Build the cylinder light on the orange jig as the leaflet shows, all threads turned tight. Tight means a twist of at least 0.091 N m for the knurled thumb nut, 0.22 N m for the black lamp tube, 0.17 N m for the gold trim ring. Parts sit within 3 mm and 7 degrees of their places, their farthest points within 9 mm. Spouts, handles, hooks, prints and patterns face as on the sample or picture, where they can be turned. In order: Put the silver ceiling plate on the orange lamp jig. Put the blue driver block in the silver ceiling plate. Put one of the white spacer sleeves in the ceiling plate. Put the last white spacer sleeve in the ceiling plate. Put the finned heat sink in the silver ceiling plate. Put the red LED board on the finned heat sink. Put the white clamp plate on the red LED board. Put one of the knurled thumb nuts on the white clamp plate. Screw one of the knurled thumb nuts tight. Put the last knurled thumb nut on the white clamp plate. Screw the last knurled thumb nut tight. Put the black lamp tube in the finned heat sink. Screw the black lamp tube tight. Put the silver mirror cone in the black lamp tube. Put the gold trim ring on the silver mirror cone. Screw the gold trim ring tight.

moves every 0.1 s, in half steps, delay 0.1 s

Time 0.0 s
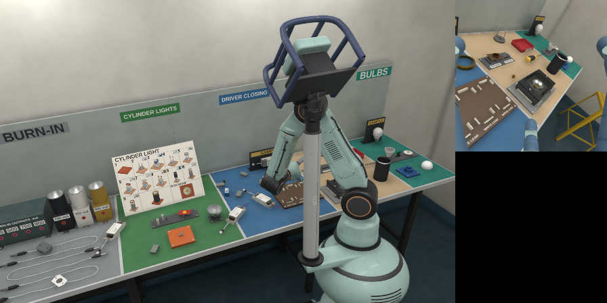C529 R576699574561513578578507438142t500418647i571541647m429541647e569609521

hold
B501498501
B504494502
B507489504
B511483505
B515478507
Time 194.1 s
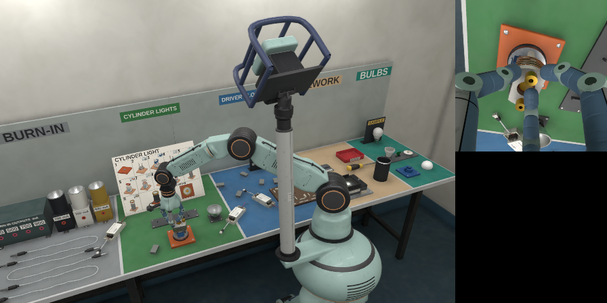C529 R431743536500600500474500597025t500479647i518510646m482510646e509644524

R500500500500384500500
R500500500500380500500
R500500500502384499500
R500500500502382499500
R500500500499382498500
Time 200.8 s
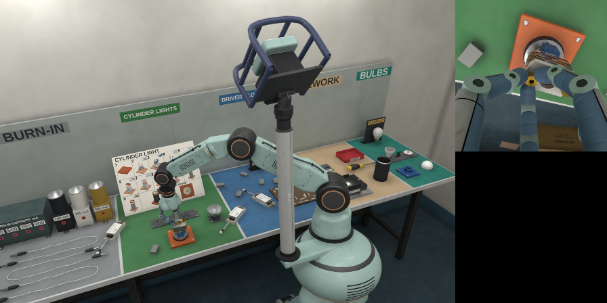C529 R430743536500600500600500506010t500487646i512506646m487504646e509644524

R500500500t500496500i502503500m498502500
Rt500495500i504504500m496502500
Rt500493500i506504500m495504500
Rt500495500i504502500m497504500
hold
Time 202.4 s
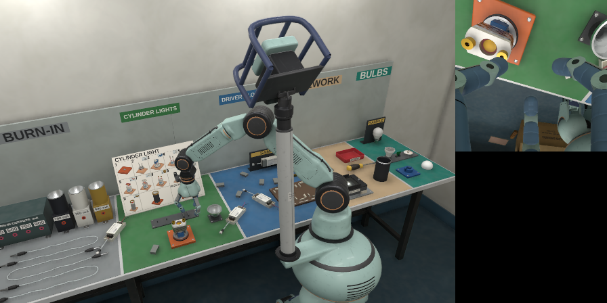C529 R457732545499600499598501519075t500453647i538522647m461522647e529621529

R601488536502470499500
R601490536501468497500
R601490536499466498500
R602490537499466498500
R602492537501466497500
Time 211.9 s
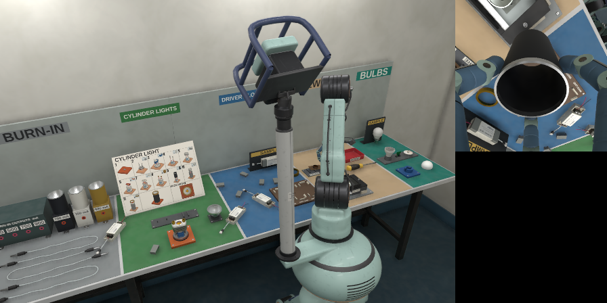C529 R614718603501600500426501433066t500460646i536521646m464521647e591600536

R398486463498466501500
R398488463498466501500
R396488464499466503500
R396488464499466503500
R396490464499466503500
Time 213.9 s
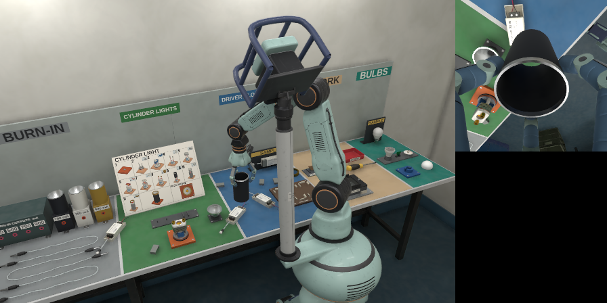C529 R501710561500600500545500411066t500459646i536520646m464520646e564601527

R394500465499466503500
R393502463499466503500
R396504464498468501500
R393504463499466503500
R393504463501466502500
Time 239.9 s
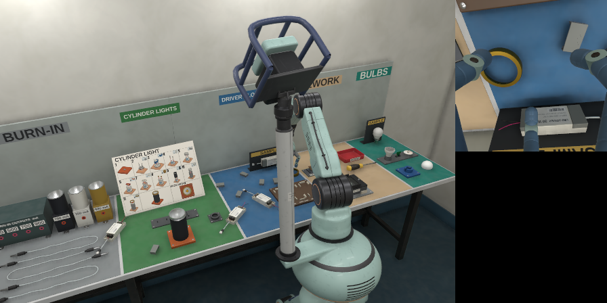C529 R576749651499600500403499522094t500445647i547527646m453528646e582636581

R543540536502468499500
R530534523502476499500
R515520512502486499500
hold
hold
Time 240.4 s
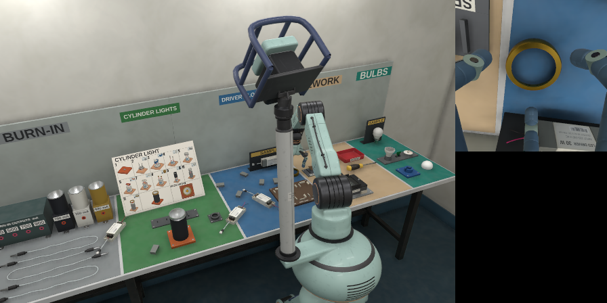C529 R586757658499600500400499500094t500445647i547527646m453528646e586644586

hold
hold
R494514501
R489528501
R491534500
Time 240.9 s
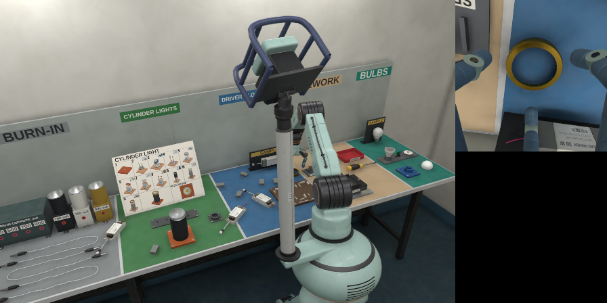C529 R585759658499600500400499500094t500445647i547527646m453528646e585646587

R497532499
R500526500
R500520500
R500512500
hold
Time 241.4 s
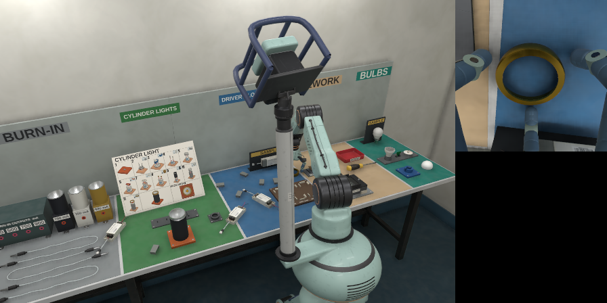C529 R584766658500600500400500500094t500445647i547527646m453528646e585650589

hold
Rt500505500i495498500m505497500
hold
Rt500505500
Rt500505500i495497500m504497500
Rt500505500m504497500
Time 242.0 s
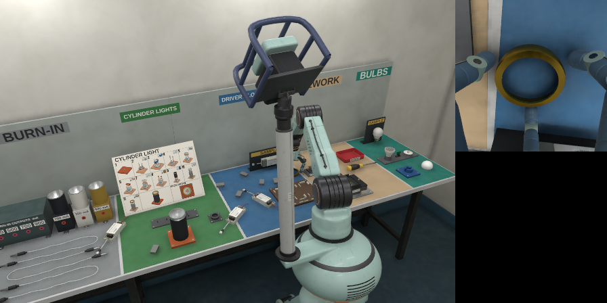C529 R584766658499600500400499500085t500450647i544526646m457525646e585650589

Rt500505500i496497500m504497500
Rt500505500i496497500m504498500
Rt500499500i496497500m504498500
Ri496498500m500500501
Ri496498500m499500500
Rt500503500m503498500
R500500500499500498500t500508499i492495499m509495498
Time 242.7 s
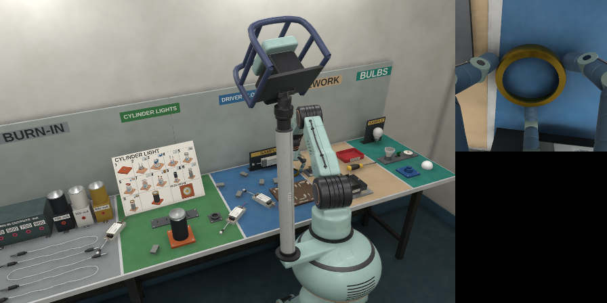C529 R584766658499600500400499500076t500453647i540523646m460523647e585650589

Rt500513498i486492498m515491497
Rt500512498i485492497m515491497
hold
hold
R500490500
R496478497
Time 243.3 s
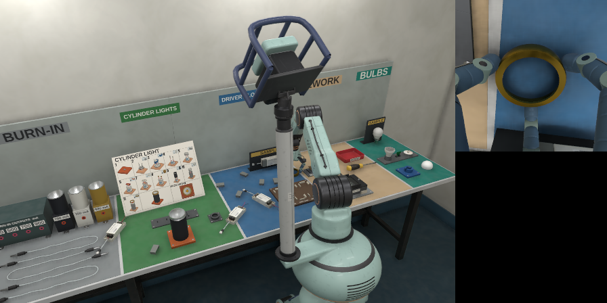C529 R584765658500600500400500500073t500455647i539522646m462522646e585650589

R487466489500498500500
R475458477500494500500
R458450467500488500500
R447450458500484500500
R435450448500474500500
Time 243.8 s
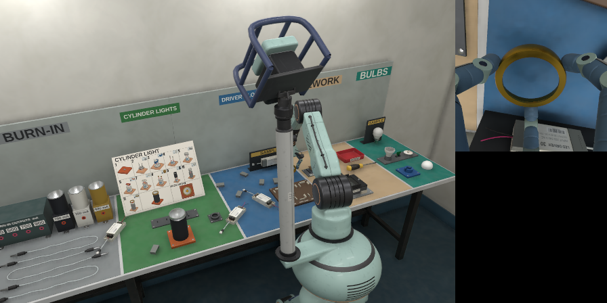C529 R575754651500600500400500492073t500455647i539522646m462522646e580638582

R427450441498464501500
R422452436498458501500
R422458436498456501500
R422460436498454501500
R421462435498452501500
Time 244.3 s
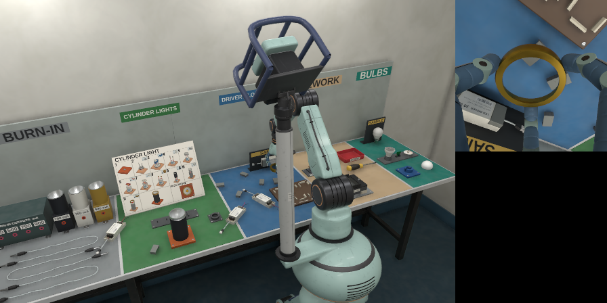C529 R554741634500600500411500454073t500455647i538522646m462522646e572623568

R421466435500454500500
R416468433500454500500
R416470433497454499500
R418472432497454499500m515493497
R419474434498454501500
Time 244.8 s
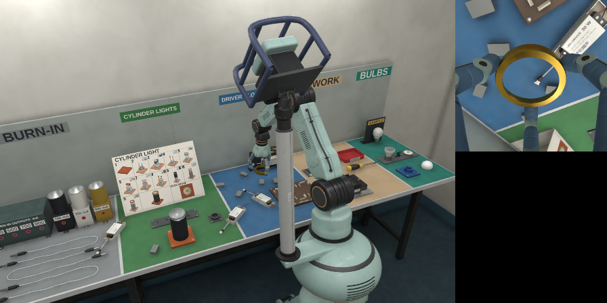C529 R532733616501600500439501421073t500455647i538522646m462522646e564615556

R418474432498452501500
R418478432498454501500
R416478433499454503500
R415480431498454501500
R416482433498454501500
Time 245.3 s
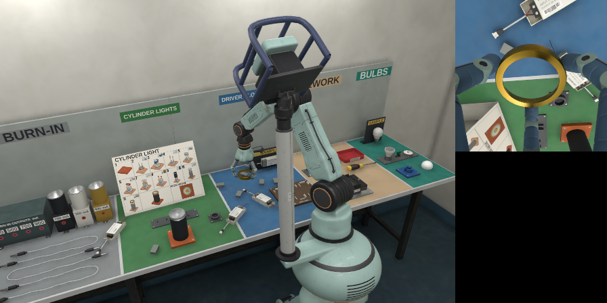C529 R507726595501600500484500401073t500455647i539522646m462522646e557611546

R415484431498452501500
R415486431498454501500
R414488429498454501500
R414490434501454502500
R413490432501452502500
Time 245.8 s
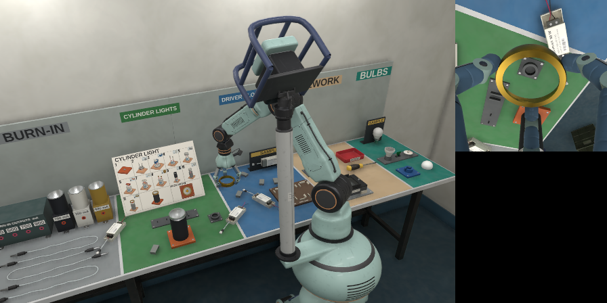C529 R486723578500600500523500403073t500455647i539522646m462522646e548612540

R414490429498452501500
R415494431498454501500
R416496433498456501500
R415498431498454501500
R415500431499454503500
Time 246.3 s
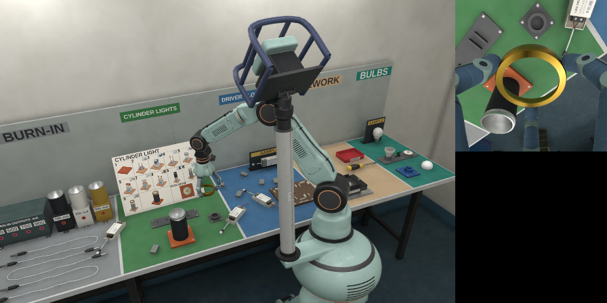C529 R463721559501600500563499422073t500455647i539522646m462522646e535618533

R412504430499454503500
R416506433500454500500
R422510436500458500500
R433514444499464503500
R447518458499470503500
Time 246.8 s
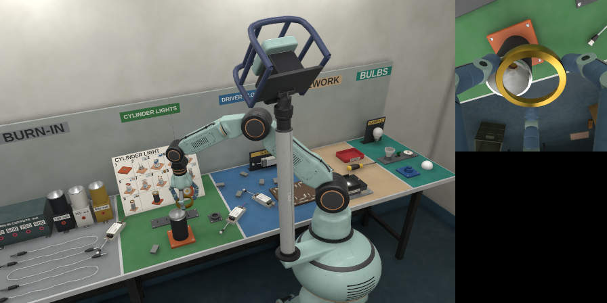C529 R439724540500600500590500457073t500455647i539522646m462522646e521629526

R466520473500478500500
R482514487500488500500
R494504496499496503500
hold
hold
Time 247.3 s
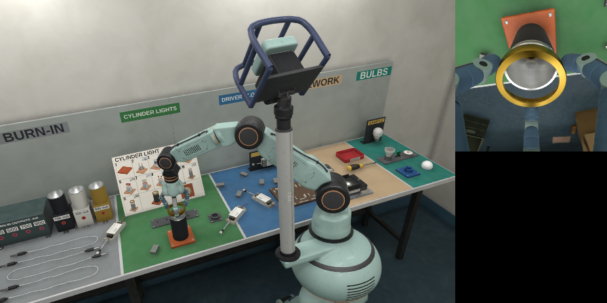C529 R436727537500600499593500465073t500455647i539522646m462522646e517633525

R500510500
R500520500
R500520500502500499500
R500512500
R500508500i485493497m514492497
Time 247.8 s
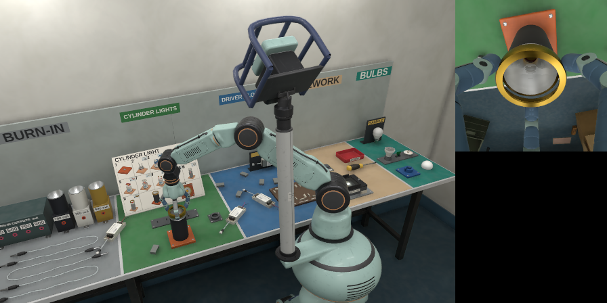C529 R436730537500600500593500464073t500455647i539522646m462522646e516634525

R500506500
R502506499
R502508499
R502508499
R500506500
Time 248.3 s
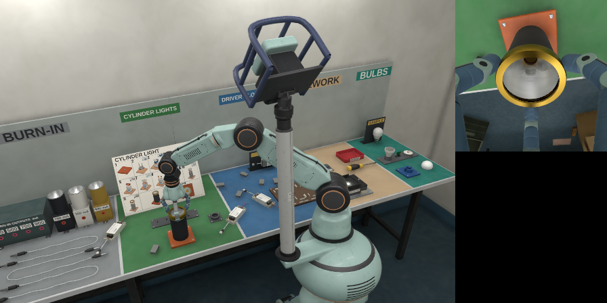C529 R436732537500600500593500464073t500455647i538522646m462522646e516635525

hold
R500500500
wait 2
R500500500500546500500
R500500500500594500500
R500500500500612500500
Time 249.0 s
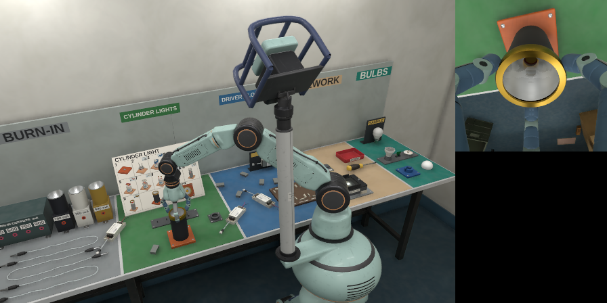C529 R436733537500600500582500443073t500455647i538522646m462522646e515635525

R500500500501610502500
R500500500501610502500
R500500500500612500500
R500500500500610500500
R500500500501612502500
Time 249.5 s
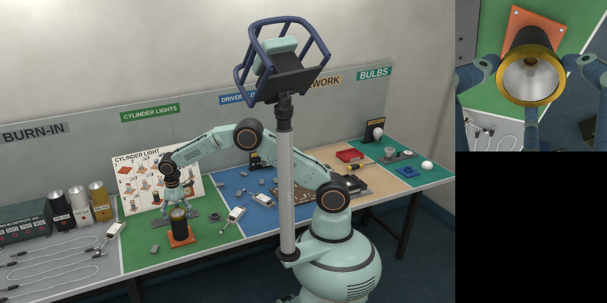C529 R436733537500600500493500400073t500455647i538522646m462522646e515635525

R502500499501612502500
R502500499498610501500
R500500500498610501500
R500500500500612500500
R500500500500610500500
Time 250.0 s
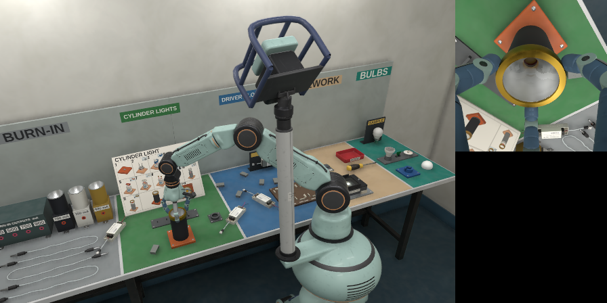C529 R436733537500600500405500468073t500455647i538522646m462522646e515635525

R500500500500610500500
R500500500501610502500
R500500500501610502500
R502500499500610500500
R500500500500614500500
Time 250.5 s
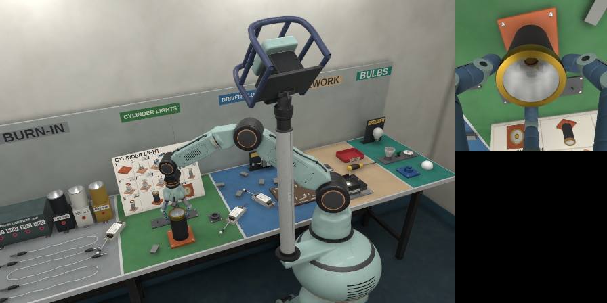C529 R436733537500600500424500565073t500456647i538523646m462522646e515635525

R500500500500612500500
R500500500501612502500
R500500500501610502500
R500500500500610500500
R500500500500610500500
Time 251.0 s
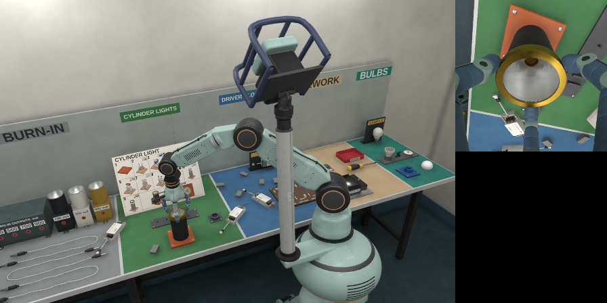C529 R436733537500600500509500600073t500456647i538523646m462522646e515635525

R500500500501610502500
R500500500501612502500
R500500500500610500500
R500500500500610500500
R500500500501604502500t500508499i489494498m511494498
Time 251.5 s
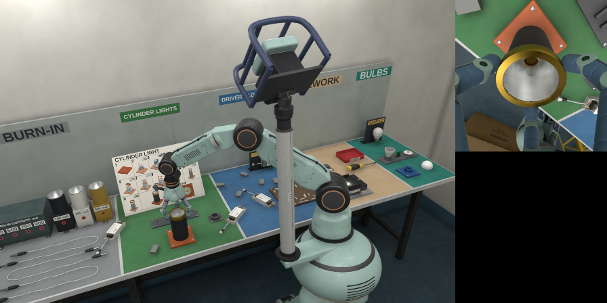C529 R436733537500600500591500542073t500456647i538523646m462522646e515635525

R500500500501566502500t500503500i496498500m504498500
R500500500500524500500t500499500i501501500m499501500
Rt500497500i503502500m497502500
R500500500500500500500t500495500i504503500m496502500
Rt500494500i505503500m494503500
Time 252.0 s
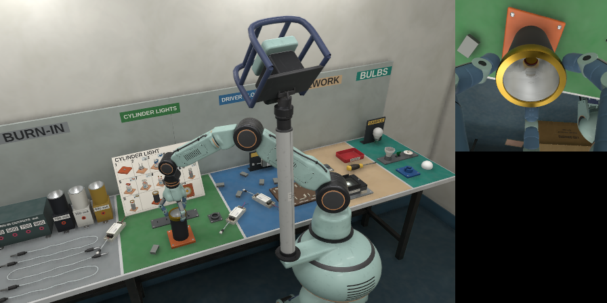C529 R436733537500600500600500504078t500453647i541524647m460524647e515635525

Ri504502500m496502500
Rt500498500
Ri501500500
hold
R500500500500492500500
R500500500500452500500
